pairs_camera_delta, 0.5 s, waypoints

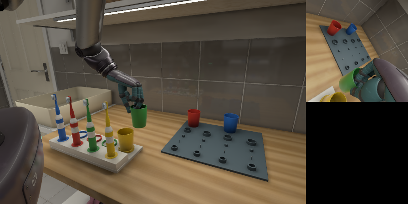R -71 22 588, 8 98 15, 100 -8 1, 0, tips 14 37 125, 21 52 125, 5 53 125, -10 40 66, -21 39 60. Base. Camera 351, -3 -96 -29

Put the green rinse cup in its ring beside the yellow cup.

position x=-102 y=+3 z=+25 rotation rx=+0.6 ry=+16.6 rz=+4.1 grip=-1 thumb thumb_x=+0 thumb_y=+11 thumb_z=-3 index index_x=+0 index_y=-5 index_z=-2 middle middle_x=+0 middle_y=-5 middle_z=-3 little little_x=+0 little_y=+0 little_z=+0 | base forward=+0 left=+0 turn_left=+0.0
